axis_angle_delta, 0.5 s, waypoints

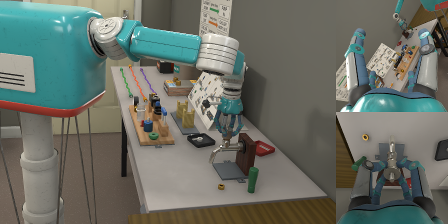R 206 -610 1047, 1 0 -100, 97 -26 1, 28, tips 0 -21 122, 21 0 122, 0 21 123, -21 0 123. L 438 186 1301, -18 -98 -7, -98 18 -4, 126, tips 0 73 123, 73 0 123, 0 -73 123, -73 0 123. Base. Camera -998 -710 1561, 90 24 -36, 27 -96 5

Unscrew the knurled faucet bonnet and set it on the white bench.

right position: 0.4 0.3 5.8; rotation: -0.06 -0.07 -1.00 11.7; gripper: 1.3; thumb: 0.0 2.0 -1.1; index: -2.8 0.0 -1.7; middle: 0.0 -2.9 -1.7; ring: 2.9 0.0 -1.8
left position: 0.0 0.0 0.0
base: 0.0 0.0 0.0
